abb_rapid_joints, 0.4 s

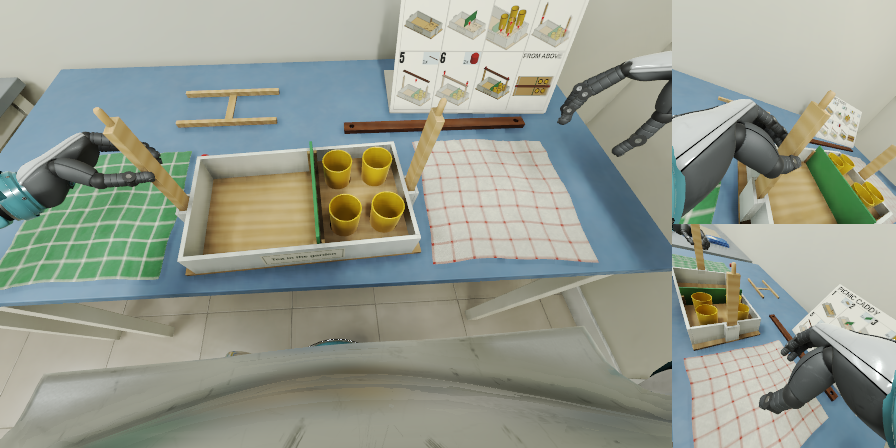R joints 86 88 -72 92 125 -72 -28, 429 -427 203, -19 29 -94, 82 57 0, 70, tips 15 4 124, 21 89 125, 4 90 125. L joints 69 92 -87 118 12 23 137, 436 259 182, 3 -95 -31, -100 -3 -2, 24, tips 15 -26 124, 19 -64 125, 4 -64 125. Torso joints 276. Base. Camera 144 -6 492, 47 -4 -88, -8 -100 0
T_ROB_R: MoveAbsJ [85.6,88.4,-71.8,92.0,124.9,-72.1,-28.2], vmax, fine, tool0;
T_ROB_R: g_MoveTo 70.0;
T_ROB_R: Set_thumb [15.3,4.4,124.5];
T_ROB_R: Set_index [20.8,89.4,125.4];
T_ROB_R: Set_middle [4.4,89.6,125.3];
T_ROB_L: MoveAbsJ [69.0,91.6,-87.5,117.8,11.9,22.5,136.7], vmax, fine, tool0;
T_ROB_L: g_MoveTo 23.6;
T_ROB_L: Set_thumb [15.4,-25.5,124.3];
T_ROB_L: Set_index [18.9,-63.9,125.4];
T_ROB_L: Set_middle [4.2,-64.2,125.3];
Set_torso [276.3];
Set_base [0.0,0.0,0.0];

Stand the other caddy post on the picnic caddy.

T_ROB_R: MoveAbsJ [85.7,88.4,-71.8,92.0,124.8,-72.2,-28.1], vmax, fine, tool0;
T_ROB_R: g_MoveTo 70.3;
T_ROB_R: Set_thumb [15.5,4.4,124.4];
T_ROB_R: Set_index [20.8,89.6,125.4];
T_ROB_R: Set_middle [4.5,88.9,125.3];
T_ROB_L: MoveAbsJ [68.1,90.8,-88.4,116.9,13.8,22.6,133.7], vmax, fine, tool0;
T_ROB_L: g_MoveTo 8.7;
T_ROB_L: Set_thumb [16.8,-60.4,110.4];
T_ROB_L: Set_index [20.4,-41.3,116.5];
T_ROB_L: Set_middle [4.5,-52.1,120.3];
Set_base [0.2,0.3,0.0];
